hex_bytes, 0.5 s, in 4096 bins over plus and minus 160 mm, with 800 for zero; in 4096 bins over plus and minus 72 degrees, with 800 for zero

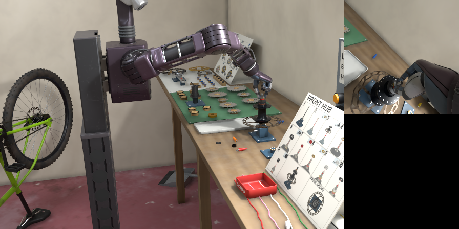R 335 494 1729, 0 100 -1, 98 0 22, 4, tips 13 27 104, 13 50 105, 5 37 56, -8 34 50, -17 33 46. Base. Camera 673, -2 30 95, 100 6 0

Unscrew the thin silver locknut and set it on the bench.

8028017FC8057FA2EBFFF80080080080080080080280D7DB8098097D27F980E7EC800800800
